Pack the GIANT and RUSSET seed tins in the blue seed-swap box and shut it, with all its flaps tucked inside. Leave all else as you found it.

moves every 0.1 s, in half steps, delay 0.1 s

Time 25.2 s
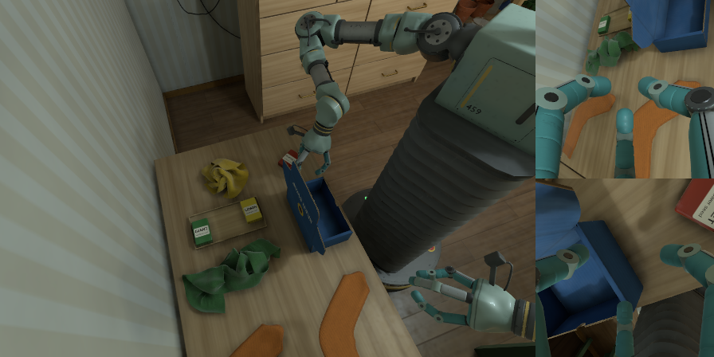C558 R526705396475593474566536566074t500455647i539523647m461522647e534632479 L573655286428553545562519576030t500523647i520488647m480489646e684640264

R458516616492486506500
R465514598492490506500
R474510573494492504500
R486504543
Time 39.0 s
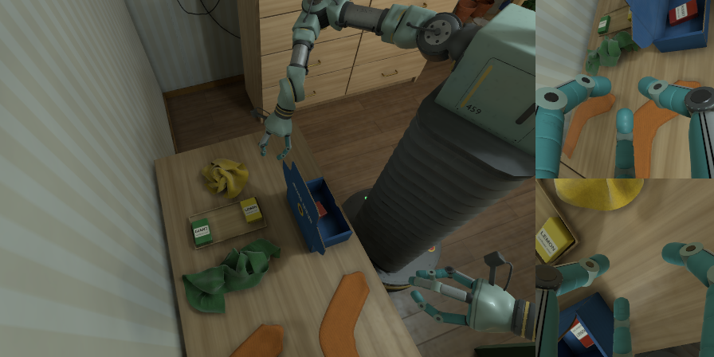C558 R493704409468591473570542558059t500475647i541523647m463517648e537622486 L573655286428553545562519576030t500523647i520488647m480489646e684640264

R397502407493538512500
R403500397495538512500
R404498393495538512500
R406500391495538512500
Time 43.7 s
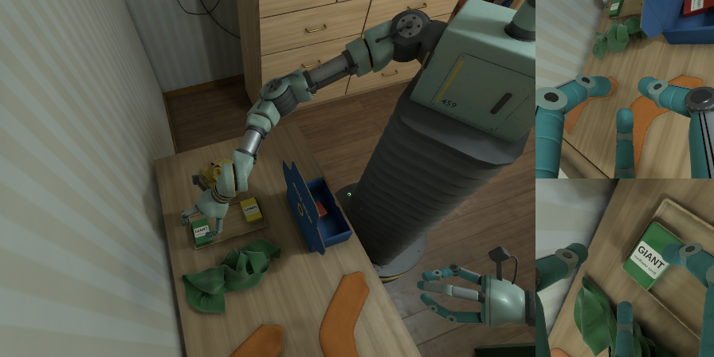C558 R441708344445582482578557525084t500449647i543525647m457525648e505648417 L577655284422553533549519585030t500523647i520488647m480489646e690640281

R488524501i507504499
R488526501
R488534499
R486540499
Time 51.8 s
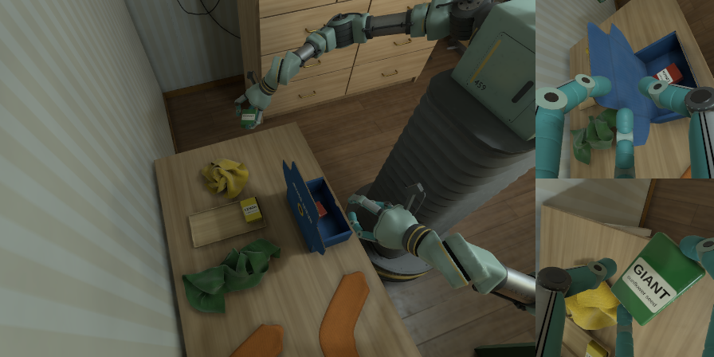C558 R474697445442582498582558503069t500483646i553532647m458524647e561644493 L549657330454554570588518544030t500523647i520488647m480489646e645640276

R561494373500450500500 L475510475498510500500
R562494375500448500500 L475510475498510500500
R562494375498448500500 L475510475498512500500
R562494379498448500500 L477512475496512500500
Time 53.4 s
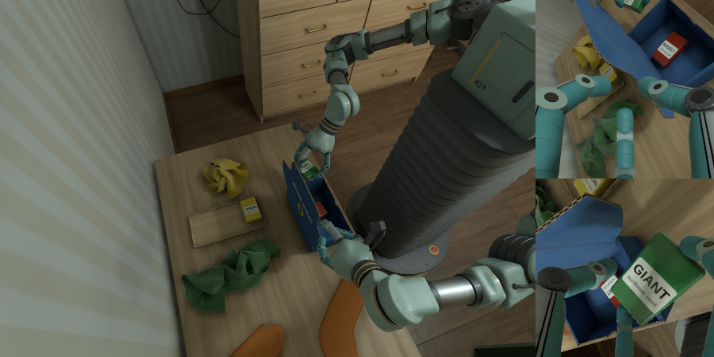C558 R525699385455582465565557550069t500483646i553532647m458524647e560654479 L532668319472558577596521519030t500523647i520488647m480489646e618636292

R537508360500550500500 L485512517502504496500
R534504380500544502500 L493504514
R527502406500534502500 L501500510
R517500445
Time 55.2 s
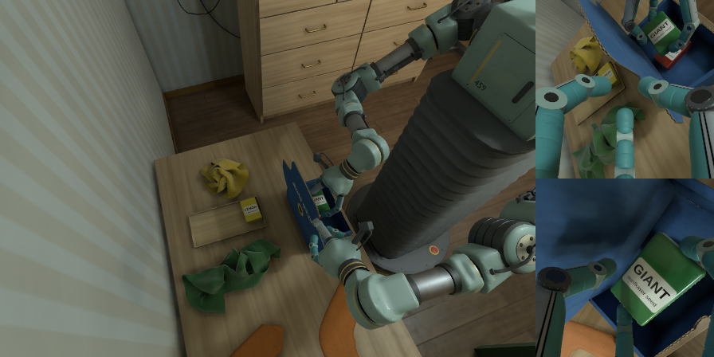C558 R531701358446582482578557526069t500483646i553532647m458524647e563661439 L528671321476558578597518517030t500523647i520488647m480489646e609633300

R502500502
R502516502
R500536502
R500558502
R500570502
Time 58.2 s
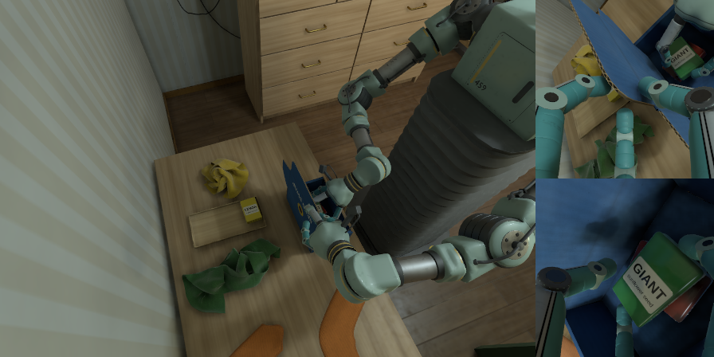C558 R531717358430567477564574521069t500483646i553531646m458524647e571672442 L524674333475557578596522515030t500523647i520488647m480489646e608637304

L504494504494510546500
L506496504495510548500e531546488
L508496504493512548500
L510496505490512547500
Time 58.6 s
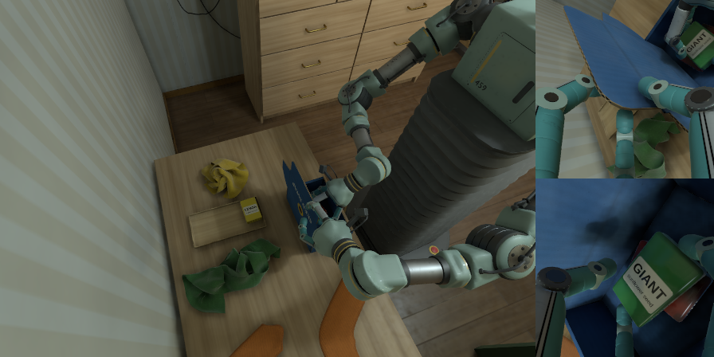C558 R531717358430567477564574521069t500483646i554531646m458524647e571672442 L524674334466552579589546509030t500523647i520488647m480488646e614644300

L510496505490514547500
L512498507488514547500
L512498505488514547500
L512500505486512547500t500499499i502503499
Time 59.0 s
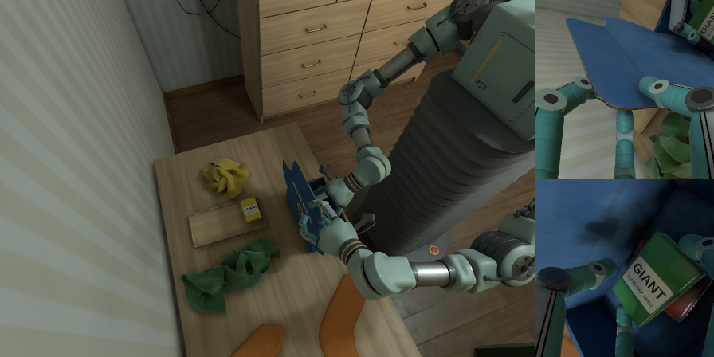C558 R531717358430567477564574521069t500483646i553531647m458524647e571672442 L525674335459545579573568499031t500524647i519486647m480488646e620651298

L512502505486514547500
L514504507484514547500i503505500
L514504507482516547500t500498499
L514506507482514547500i503506500m501500500
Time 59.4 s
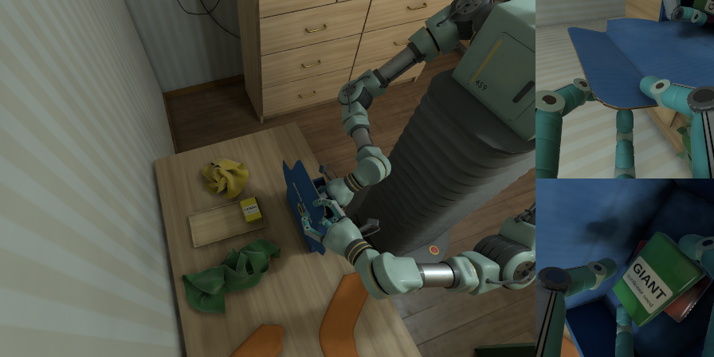C558 R531717358430567477564574521069t500483646i553530647m458524647e571672442 L527674336453539579550586487032t500525647i518484646m480488646e625659299

L514506505482514547500t500495498i497508498m505503498
L514506507480514547500t500492497i493510496m509505496
L514508505478514545500t500491497i492511495m509506496
L512508505478514545500m506504497
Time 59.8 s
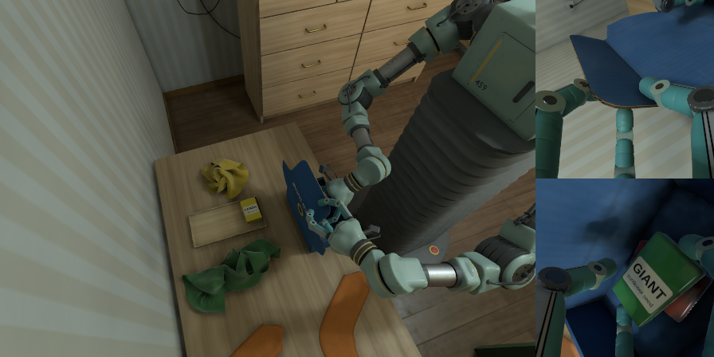C558 R531717358430567477564574521069t500483646i553530647m458524647e571672442 L529675336450535579528593477027t500524646i517484646m484491645e628663300

L512510505476512545500t500493498i496509498m502501500
L510510505476512545500t500495499i499508499m498499501
L510510505474512543500t500497499i501506500m496497502
L510510505474512543500t500499499i502506500m495497502
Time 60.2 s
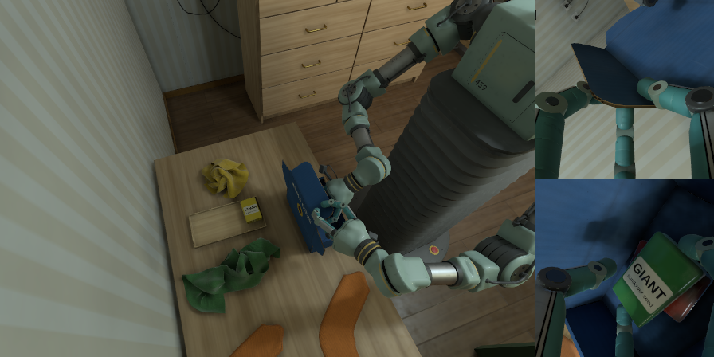C558 R531717358430567477564574521069t500483646i553530647m458524647e571672442 L531676337447532578502593463021t500522646i514485645m489494643e631668302

L510510505474510543500t500499500i503505501m495497502
L510510505474508543500i504505501
L508512506472508544500t500499500m497498501
L506512506472506544500t500501500m498499501
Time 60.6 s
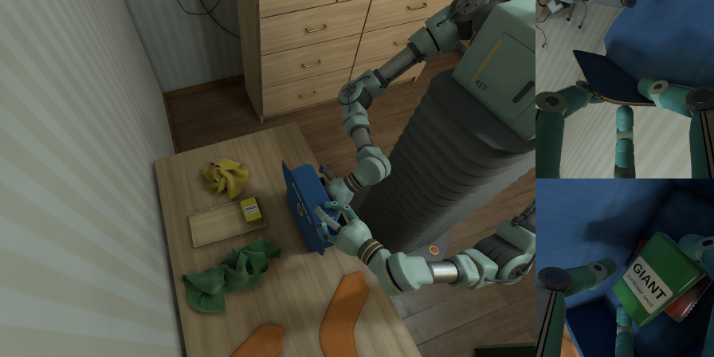C558 R531717358430567477564574521069t500483646i553530647m458524647e571672442 L532678338444530577478584451026t500523646i515485646m484491645e634672304

L506512506472506542500i504504500
L504510504480504531500m499499501
hold
L500500502504500494500t500499500
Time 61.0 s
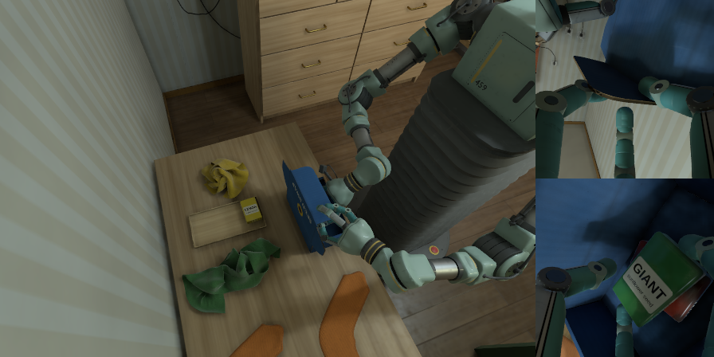C558 R531717358430567477564574521069t500483646i553530647m458524647e571672442 L533680338439528575458569441029t500524646i516485646m482489646e637677307

L498494500515498477500i502505500m501501500
L498490500524496465500t500498499i501505500
L496488498526494461500
L496486498526494459500t500499500i501504500m499500500
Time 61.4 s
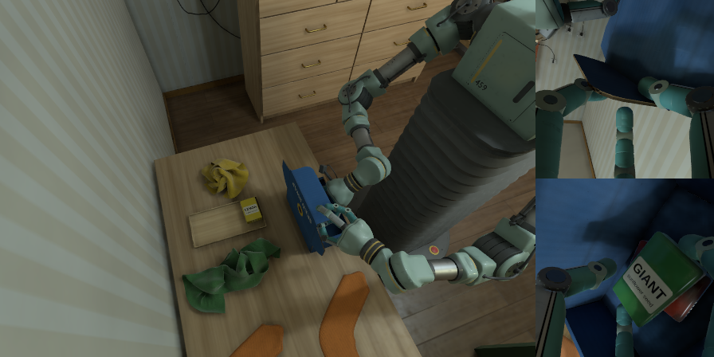C558 R531717358430567477564574521069t500483646i553530647m458524647e571672442 L533680338441528576464575444028t500523646i517486646m482490646e636675306

L496486498526492457500
L496486498526492457500
L496488498524490457500i501503500
L494490498524490459500
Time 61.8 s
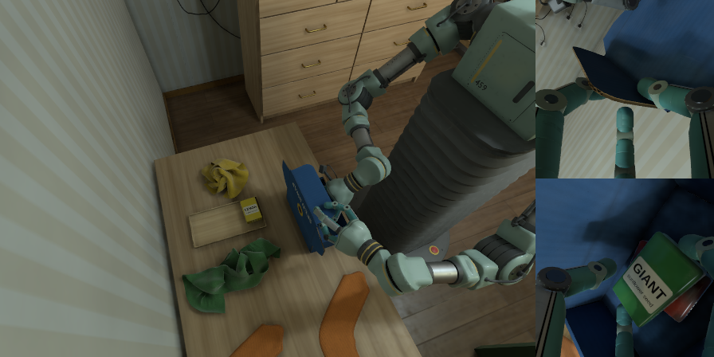C558 R531717358430567477564574521069t500483646i553530647m458524647e571672442 L532678338445530578487589456028t500522646i518487646m481490646e633671303

L494490498522488459500i501502500m499499500
L494492498522488457500
L494490496522488457500t500501500i501501500
L497490490522488457500i502501500m499499500
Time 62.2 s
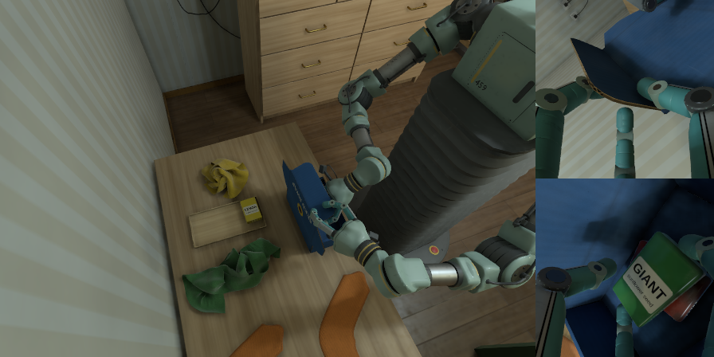C558 R531717358430567477564574521069t500483646i553530647m458524647e571672442 L531677337448533579512594468028t500522646i519488646m481489646e631667301

L503488478520488457500
L512484459518486457500i502501500
L519482445516486457500
L521484443514488463500i500500501
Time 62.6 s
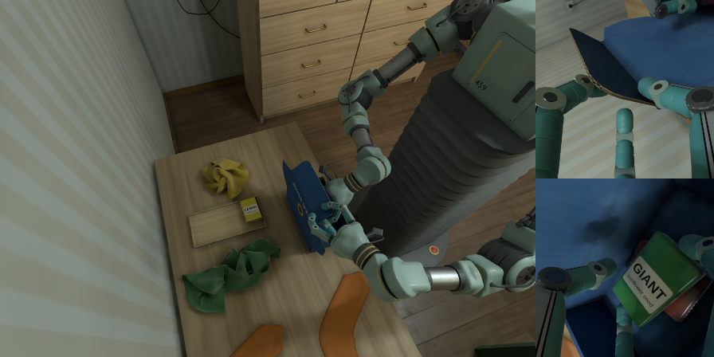C558 R531717358430567477564574521069t500483646i553530647m458524647e571672442 L531676334451536579537591481030t500523646i520489646m480488646e630662298

L518486453511490471500
L511490473507494482500
L505494490
L502496500
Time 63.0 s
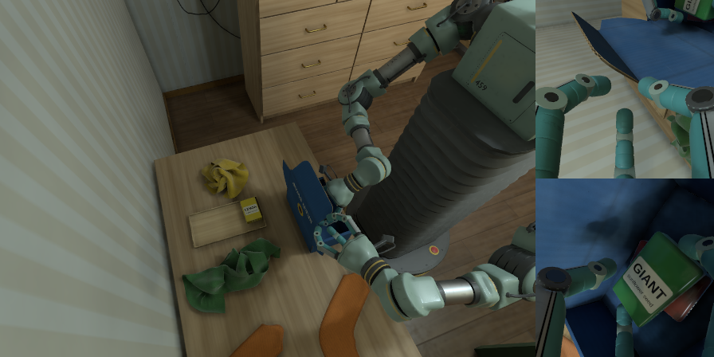C558 R531717358430567477564574521069t500483646i554530647m458524647e571672442 L534674325453540579554583490031t500523646i521489647m480488646e631657293

hold
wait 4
L500496506
hold
hold
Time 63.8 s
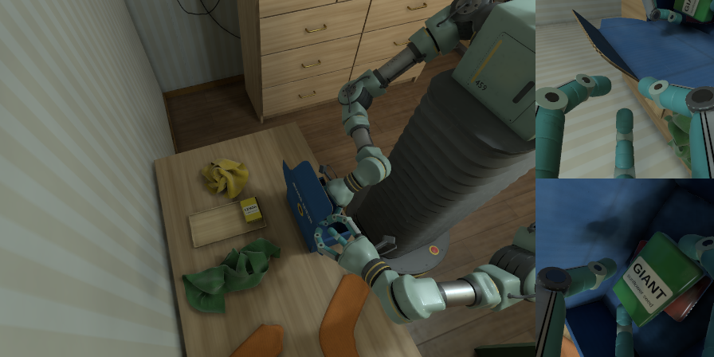C558 R531717358430567477564574521069t500483646i554530647m458524647e571672442 L534674324453540579556583491030t500523646i520489647m480488646e631656292

hold
hold
Rt500493500i508504500m487508500
Ri509505499m485509499
Ri511506498m484508498
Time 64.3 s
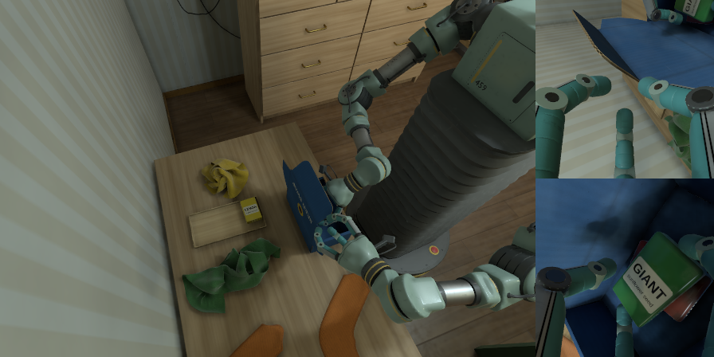C558 R531717358430567477564574521071t500481646i554531647m457525647e571672442 L534674325453540579556583491030t500523646i520489647m480488646e630656293

Ri508505499m492503499
Ri502501500m502499500
Ri498500501m506497501
Ri497498501
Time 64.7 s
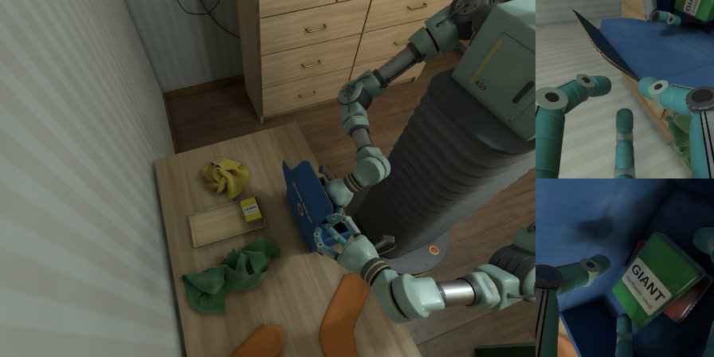C558 R531718358430567476564574521093t500476646i565537646m444532646e571672442 L534674325453540579556583491030t500523646i520489647m480488646e630656292

Ri498499501
Rm502499500
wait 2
R508480506500500502500
R516462507
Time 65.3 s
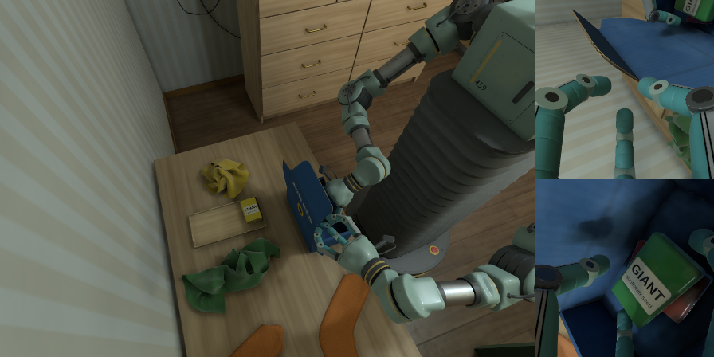C558 R531718358430567476564574521086t500476646i562536647m450529647e571672442 L534674325453540579556583491030t500523646i520489647m480488646e630656292

R531434510
R539416512
R539416512
R531430510500502500500
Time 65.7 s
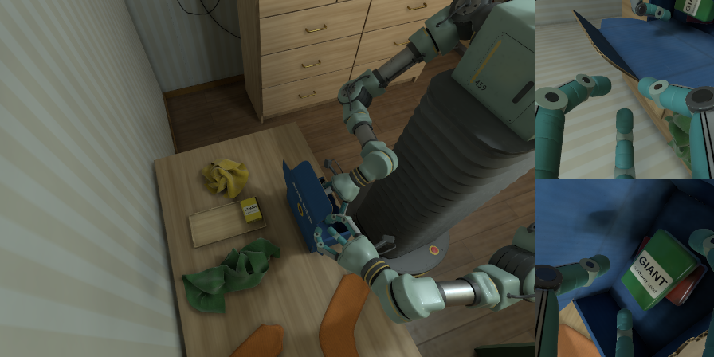C558 R535709359429567476563575521086t500476646i562535647m450529647e571672443 L534674325453540579556583491030t500523646i520489647m480488646e630656292

R518456507
hold
hold
hold
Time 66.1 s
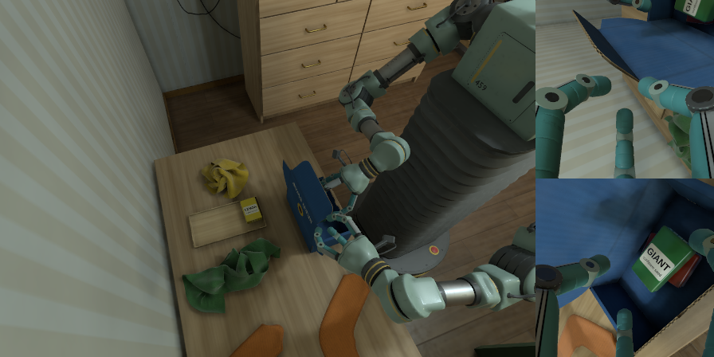C558 R539700360429567477563574521086t500476646i562535647m450529647e572673443 L534674325453540579556583491030t500523646i520489647m480488646e630656293

hold
R512490529t500496500i493496500m507496500 L502496500498502502500t500505500i504497499m496498500
R517484557498500498500i490494500m510494500 L504498496494504506500
R507482594498504492500t500497500i490495500m510494500 L503498490491508511500
